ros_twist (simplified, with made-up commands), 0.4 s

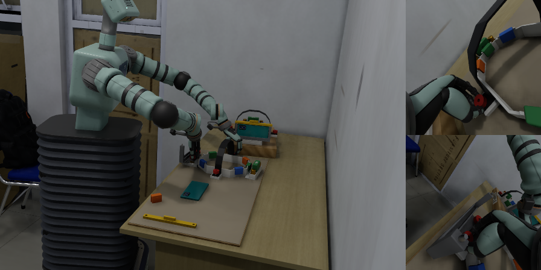R 423 -32 52, 0 0 -100, 29 96 0, 14, tips 12 24 104, 14 53 106, 2 47 104. L 601 64 40, 0 0 -100, -92 39 0, 11, tips 12 -26 104, 20 -54 106, 4 -45 103. Base. Camera 430 -1714 685, 2 95 -30, 100 0 6

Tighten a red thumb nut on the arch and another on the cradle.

right_twist: {linear: {x: 0.000, y: 0.000, z: 0.000}, angular: {x: 0.00, y: 0.00, z: 0.00}}
right_gripper: {position: 0.000}
right_thumb: {thumb_x: 0.002, thumb_y: -0.003, thumb_z: 0.000}
right_index: {index_x: -0.001, index_y: -0.002, index_z: -0.002}
right_middle: {middle_x: 0.001, middle_y: 0.006, middle_z: 0.000}
left_twist: {linear: {x: 0.000, y: -0.001, z: 0.000}, angular: {x: 0.00, y: 0.00, z: 0.00}}
left_gripper: {position: 0.000}
left_thumb: {thumb_x: 0.000, thumb_y: 0.000, thumb_z: 0.000}
left_index: {index_x: 0.002, index_y: -0.003, index_z: 0.001}
left_middle: {middle_x: 0.000, middle_y: -0.003, middle_z: 0.003}
cmd_vel: {linear: {x: 0.000, y: 0.000}, angular: {z: 0.000}}
